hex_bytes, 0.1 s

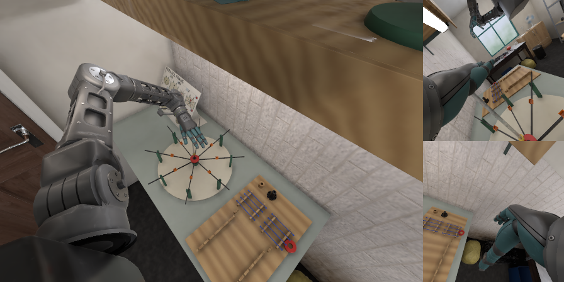R 204 341 -41, 0 100 0, 92 0 40, 96, tips 15 -12 123, 21 106 124, 4 106 125, -13 107 122. L -89 621 492, 26 90 -35, -48 44 76, 29, tips 55 -104 74, 26 -143 96, 4 -153 102, -17 -142 101. Base. Camera 1641, 0 78 63, 100 0 0

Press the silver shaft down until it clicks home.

800800800800800800000800800800800800800800800800800800800800800800800800800B02800800800800800800800800800800800800800800800
